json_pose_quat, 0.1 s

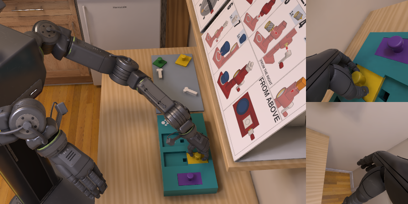R 544 -165 414, 0 0 -100, 100 0 0, 81, tips 13 -10 103, 18 89 104, 3 90 105, -11 90 102, -24 88 86. L 691 231 55, 1 -1 -100, -99 -11 0, 20, tips 13 -17 105, 13 -62 105, 5 -37 62, -8 -35 54, -18 -33 50. Base. Camera 857 -400 1093, -32 57 -76, 87 49 0
{"right": {"position": [0.544, -0.165, 0.414], "rotation": [0.000, -0.707, -0.707, 0.001], "gripper": 0.081, "thumb": [0.013, -0.010, 0.103], "index": [0.018, 0.089, 0.104], "middle": [0.003, 0.090, 0.105], "ring": [-0.011, 0.090, 0.102], "little": [-0.024, 0.088, 0.086]}, "left": {"position": [0.691, 0.231, 0.055], "rotation": [0.001, 0.743, -0.669, 0.004], "gripper": 0.020, "thumb": [0.013, -0.017, 0.105], "index": [0.013, -0.062, 0.105], "middle": [0.005, -0.037, 0.062], "ring": [-0.008, -0.035, 0.054], "little": [-0.018, -0.033, 0.050]}, "base": [0.000, 0.000, 0.000]}

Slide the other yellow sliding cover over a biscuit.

{"left": {"position": [0.691, 0.231, 0.075], "thumb": [0.013, -0.016, 0.105], "index": [0.013, -0.061, 0.105], "middle": [0.005, -0.037, 0.061], "ring": [-0.008, -0.034, 0.055]}}
